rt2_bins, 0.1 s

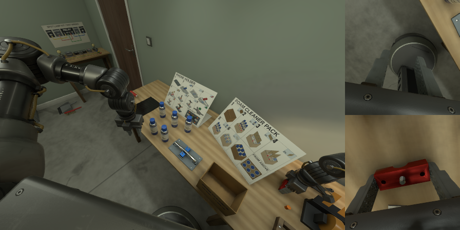R 437 -528 17, 0 0 -100, -78 63 0, 75. L 420 289 242, 0 0 -100, 14 -99 0, 39. Base. Camera 129 20 729, 68 17 -71, 24 -97 0

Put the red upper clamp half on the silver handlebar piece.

0 128 128 136 128 128 128 103 128 128 128 128 128 128 164 128 128 128
